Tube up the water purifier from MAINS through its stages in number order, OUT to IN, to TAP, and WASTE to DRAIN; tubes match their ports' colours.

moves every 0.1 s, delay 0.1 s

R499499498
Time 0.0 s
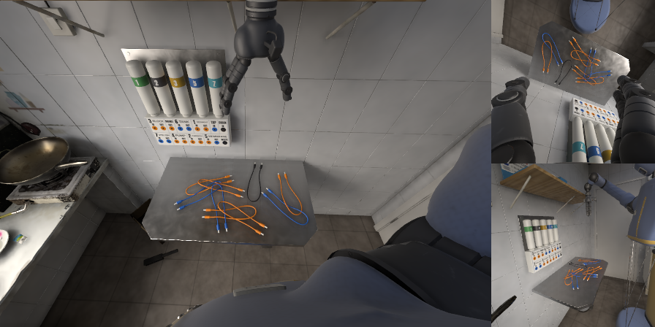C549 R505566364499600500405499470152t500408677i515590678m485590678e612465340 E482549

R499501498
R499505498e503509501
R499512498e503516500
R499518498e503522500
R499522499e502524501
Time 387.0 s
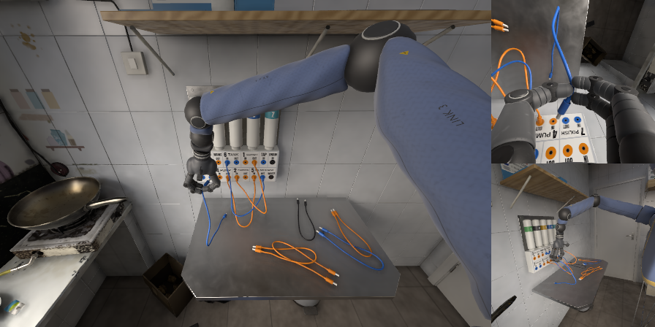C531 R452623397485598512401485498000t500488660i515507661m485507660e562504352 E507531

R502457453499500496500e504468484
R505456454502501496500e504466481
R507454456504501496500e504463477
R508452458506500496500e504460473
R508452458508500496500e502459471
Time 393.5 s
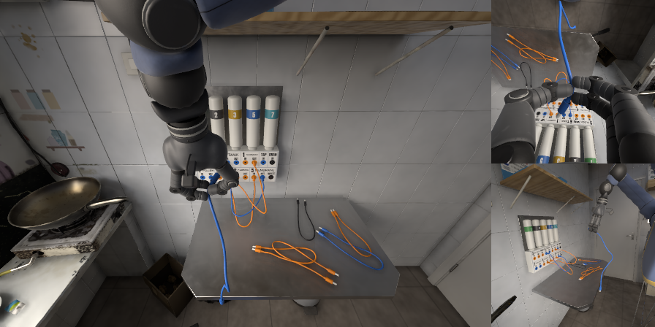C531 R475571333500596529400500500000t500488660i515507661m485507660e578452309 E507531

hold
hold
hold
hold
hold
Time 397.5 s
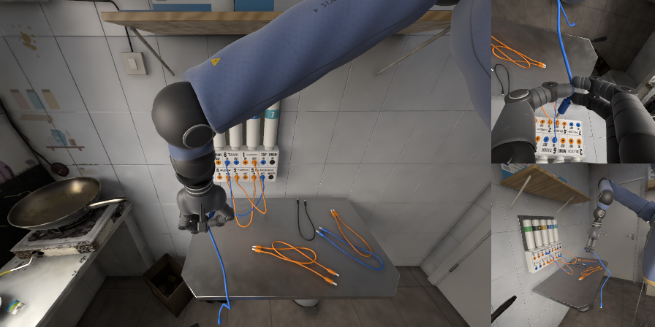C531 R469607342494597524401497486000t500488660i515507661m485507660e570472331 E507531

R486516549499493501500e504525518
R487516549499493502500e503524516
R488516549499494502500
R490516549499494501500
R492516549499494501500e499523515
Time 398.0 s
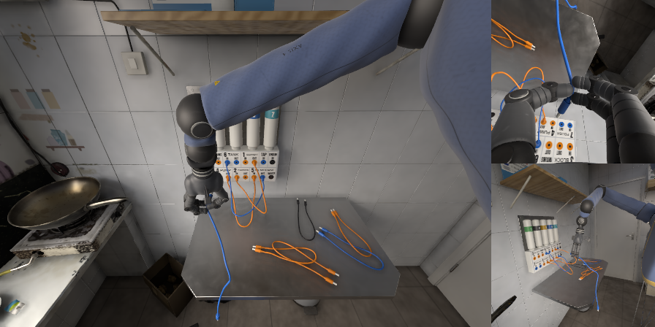C531 R463617368490598519403495475000t500488660i515507661m485507660e570485341 E507531

R493516550499494501500e498522513
R494516550499494501500e497522513
R495517550499493501500e495524513
R496517549499493501500e492522512
R495518549499494501500e488523512
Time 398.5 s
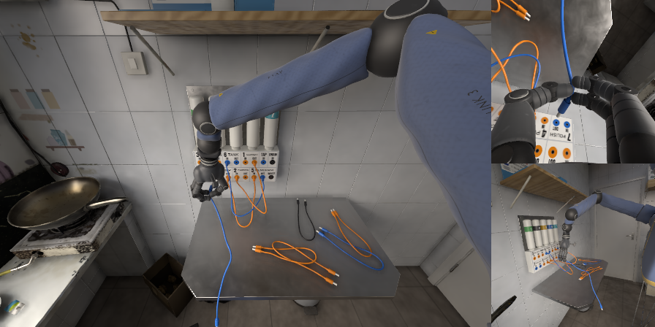C531 R461627394486598514407492463000t500488660i515507661m485507660e568497348 E507531

R494518549500495501500e484523512
R493520548500496501500e480526513
R490520545500497501500
R489521541
R489518532
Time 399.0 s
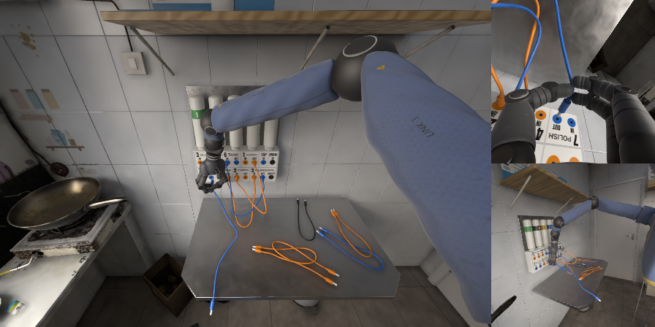C531 R457639420484598510411490456000t500488660i515507661m485507660e558509354 E507531

R490514523
R493509515
R495505509
R497501504
hold
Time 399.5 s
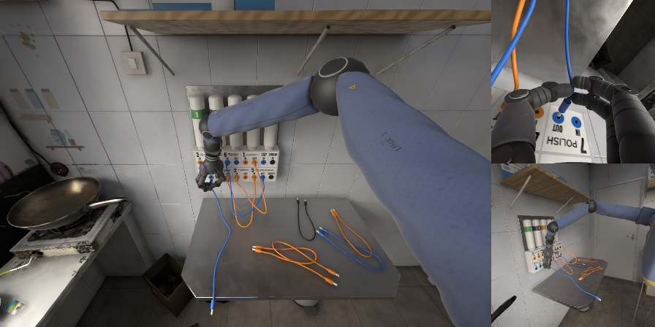C531 R454646430484598511411490456000t500488660i515507661m485507660e550518357 E507531

hold
hold
hold
hold
R498501502
R497502505
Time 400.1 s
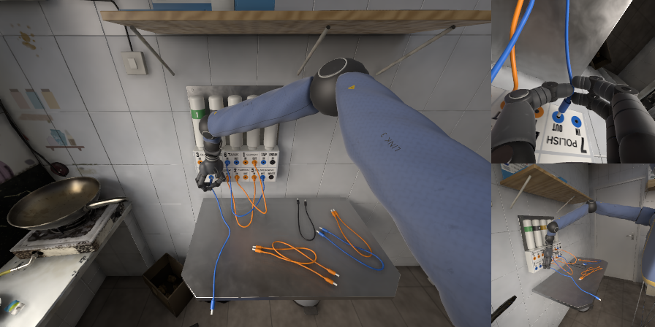C531 R454646430484598511410490457000t500488660i515507661m485507660e549518357 E507531

R496503506
R496502506
R497500503
hold
R500498499
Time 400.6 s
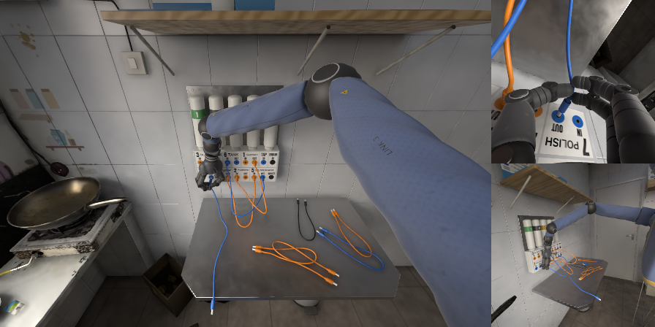C531 R453647433484598511410490457000t500488660i515507661m485507660e547521357 E507531

hold
hold
hold
R499498500
R500497500
R500498501e494499499
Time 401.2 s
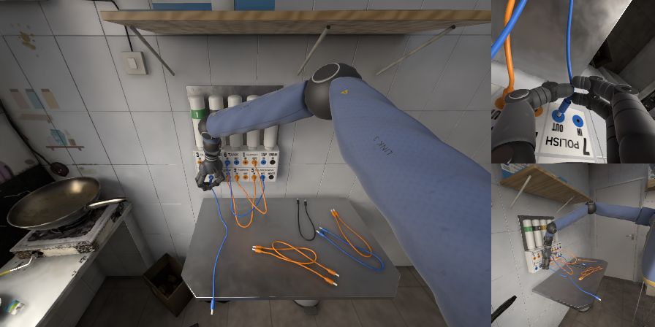C531 R453647433484598511410490457000t500488660i515507661m485507660e547521357 E507531

R499499501e493502500
R498500501
R499501501
R499501502
R499500502
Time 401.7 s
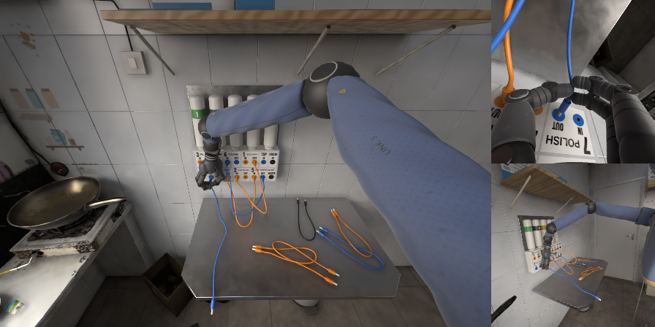C531 R452647434484598511410490457000t500488660i515507661m485507660e546520357 E507531

R500499501
R500497502m500497498
R500496502
R500495502
hold
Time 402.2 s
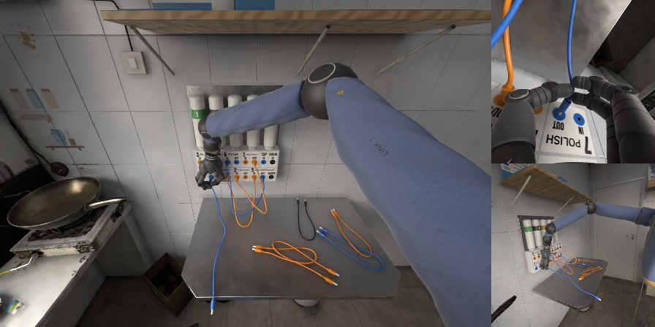C531 R452647435484598511411490456000t500488660i515507661m485508660e545521357 E507531

hold
hold
hold
R500499503
R500499504
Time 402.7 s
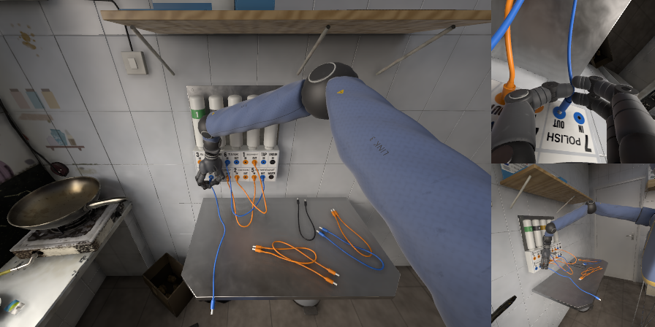C531 R452647435484598511411490456000t500488659i515507661m485508660e545520357 E507531

R500497505
R500494505
R500496506
R500500506
R500501505
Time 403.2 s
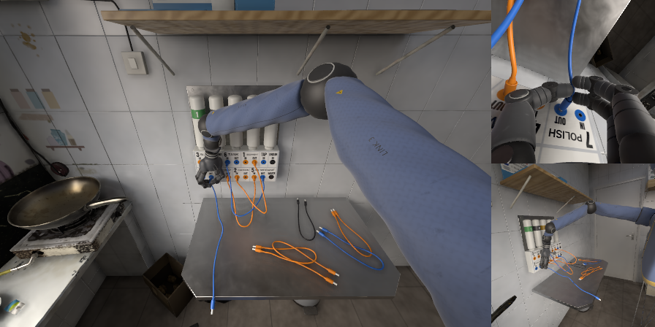C531 R452646437484598511411490456000t500489659i515507661m485509661e544521358 E507531

R500498506
hold
hold
hold
hold
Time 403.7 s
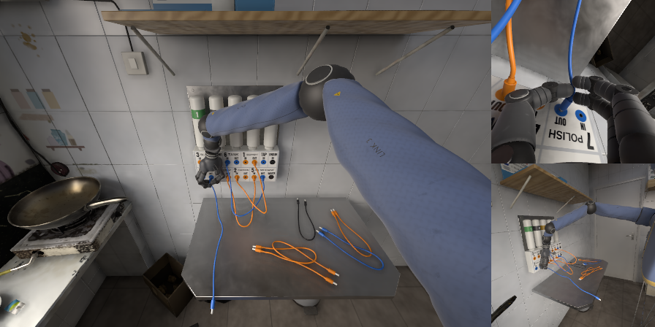C531 R452647438484598511411490456000t500489659i515507661m485510661e544521358 E507531

R500498502
R500497500
R499497501
R498497503
R500498505
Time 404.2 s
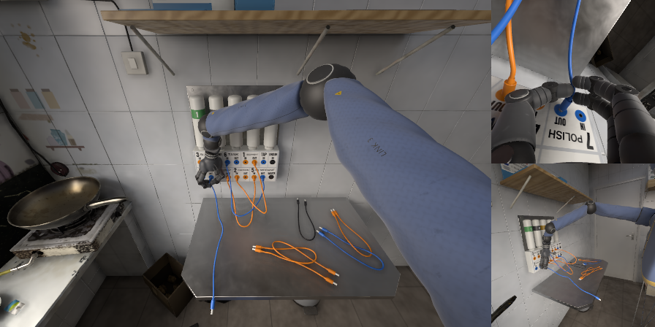C531 R452646437484598511411490456000t500489659i515507661m485510661e544521358 E507531

R502499506
R502499506
R500498507
hold
hold
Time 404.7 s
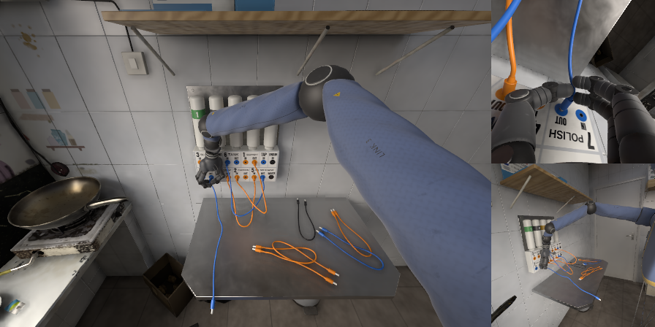C531 R452647438484598511411490456000t500489659i515508662m485511661e544522358 E507531

hold
hold
R500498503
R500498500
Rt500502498i500498497m500497498
Rt500497499i500504498m500502499
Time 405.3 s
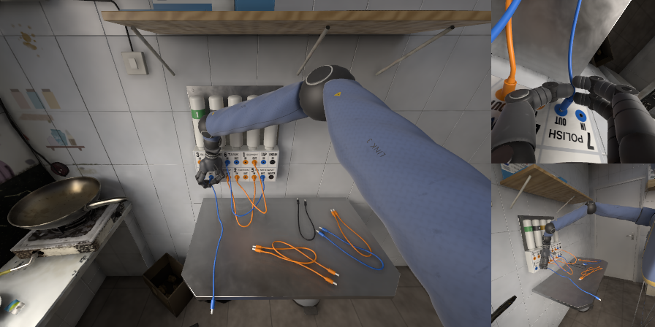C531 R452647438484598512411490456000t500489659i515508662m485511661e544521358 E507531

Rt500494499i500508498m500505499
Rt500493500i500507499m500505500
R499498499t500496500i500505499
hold
hold
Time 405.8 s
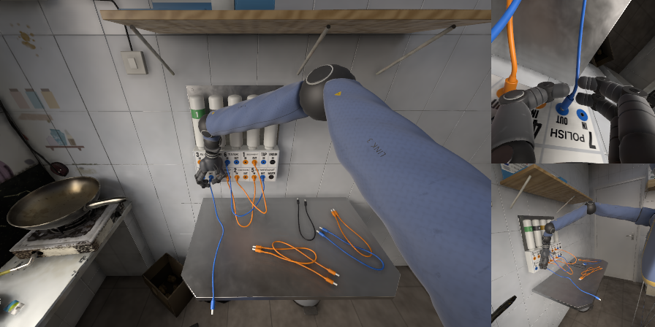C531 R453646438484598511410490457011t500482658i515517660m485516660e544521357 E507531

R499499499501500499500
R499499498504505495500i500499500
R499499497508510491500
R498499497511510489500i500498501
R498500497512506487500e470505497
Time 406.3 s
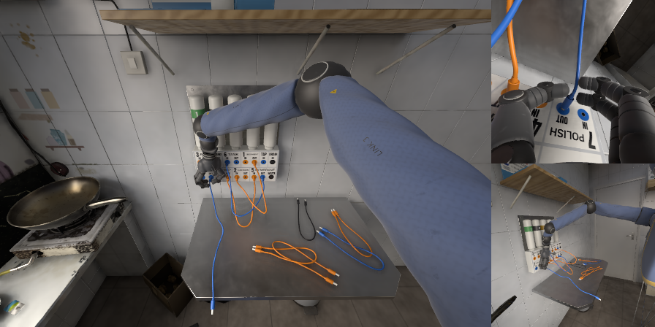C531 R452646437491598518407499463012t500482658i515517659m485517660e539519356 E507531

R498500499509496487500e476513500
R500500500505487488500e482510500
R502499501503486490500e489509501
R501499500502489493500e495511502
R500499499501493496500i500500499
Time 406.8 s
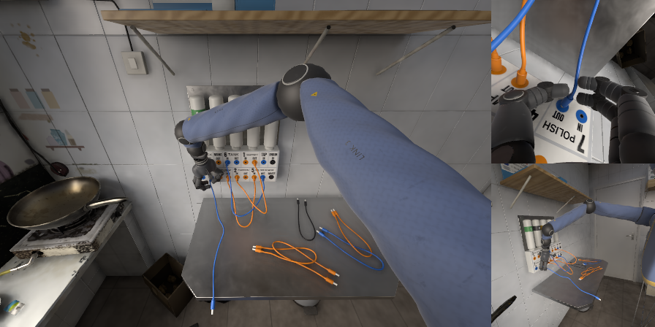C531 R453647438508595531413522456011t500482658i515516661m485517660e530521355 E507531

hold
hold
hold
Ri500498500
hold
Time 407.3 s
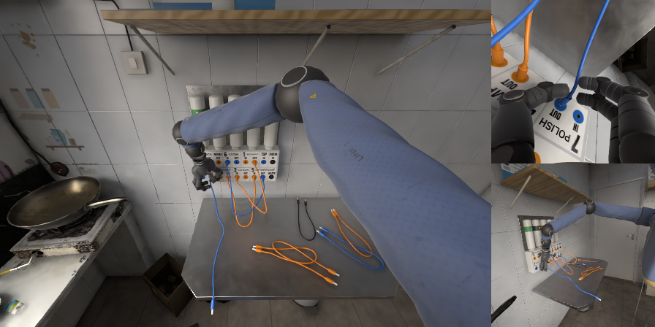C531 R453646438510594533417526451012t500482658i515517660m485517660e530522356 E507531

hold
hold
Rt500505501i500494500m500495500
hold
R500499502t500504500m500495500
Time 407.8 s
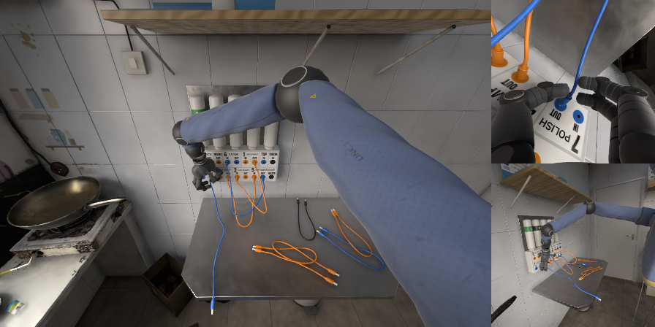C531 R453646438510594533417526451010t500483658i515516661m485516660e530522356 E507531

R500499506t500504500i500494499m500495500
R500499507t500504500i500498499m500495500
R499498508t500498500m500495500
R500498509t500502498i500494497m500496498
R501499511t500510493i500487493m500490494
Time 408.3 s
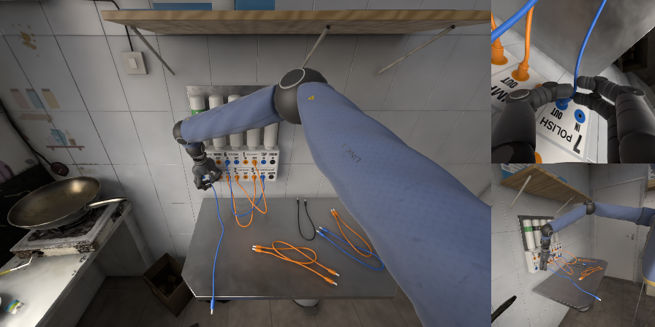C531 R453646440510594533417526450002t500488658i515515662m485510661e529523356 E507531

R502499511t500517489i500481490m500484490
R502499512t500517489i500482490m500481489
R502499512
R502500508
R502500508
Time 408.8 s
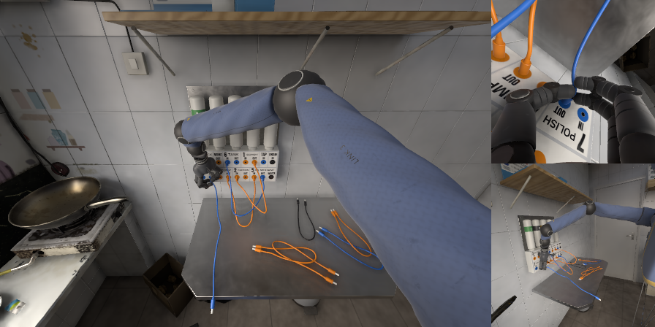C531 R453646442510594533417526450000t500492656i515510659m485511660e529524357 E507531

hold
hold
R500499502
R499499497m500482490
R499499497t500509493i500490494m500488493
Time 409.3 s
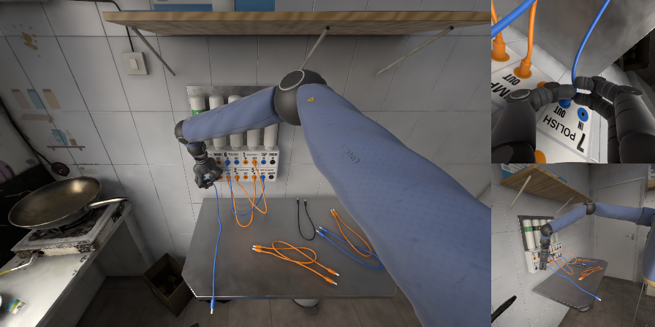C531 R454646442509594533417526450000t500492656i515510659m485511660e529524357 E507531

R500499497t500496500i500501499m500501498
Rt500488502i500509501m500509500
Rt500487503i500511501m500511501
Rt500489502i500509500m500509501
Rt500496500i500506500m500504500
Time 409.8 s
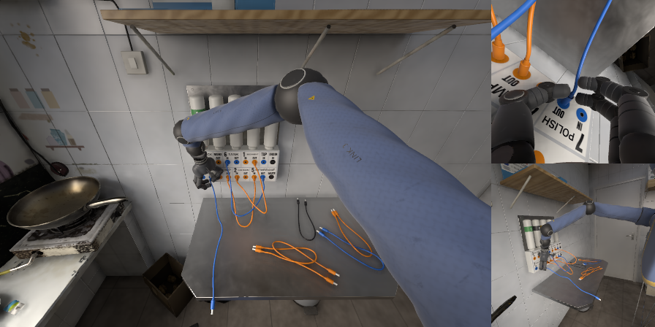C531 R453646440510594533417526451013t500482658i515518660m485517660e530523356 E507531

Rt500499500m500501500
R500497497t500501500i500500501
R500486489i500498500
R500473479i500497500
R500462468
